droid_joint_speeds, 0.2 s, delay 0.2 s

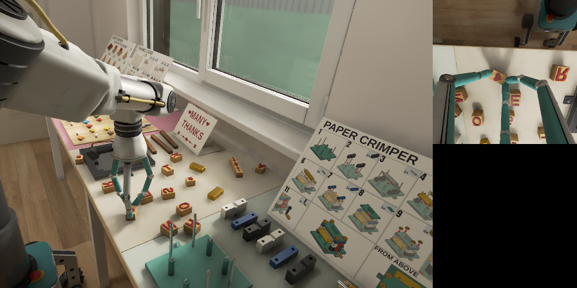R joints 24 65 -57 108 -123 71 158, 334 -302 26, -1 0 -100, 46 89 0, 22, tips 0 -37 199, 6 5 199, -6 5 199. Torso joints 478. Base. Camera 140 -860 495, 56 70 -44, 80 -59 9

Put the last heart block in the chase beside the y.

[0.12, 0.08, 0.07, 0.26, 0.09, 0.20, -0.05, 0.96, 0.000, 0.000, 0.000, 0.000, 0.000, 0.000, 0.000, 0.000, 0.000, 0.000, 0.000, 0.000, 0.00]
